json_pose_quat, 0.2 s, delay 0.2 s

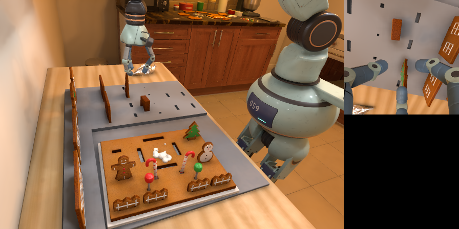R 534 -186 155, 0 1 -100, 96 -28 -1, 46, tips 0 -31 146, 27 15 147, -26 16 146. Base. Camera 706 514 447, -36 -75 -55, -92 37 10
{"arm": {"position": [0.534, -0.186, 0.155], "rotation": [0.007, -0.799, -0.602, -0.004], "gripper": 0.046, "thumb": [0.000, -0.031, 0.146], "index": [0.027, 0.015, 0.147], "middle": [-0.026, 0.016, 0.146]}, "base": [0.000, 0.000, 0.000]}

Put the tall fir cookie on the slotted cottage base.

{"arm": {"position": [0.555, -0.238, 0.145], "rotation": [-0.004, -0.710, -0.705, 0.001], "middle": [-0.027, 0.016, 0.146]}}
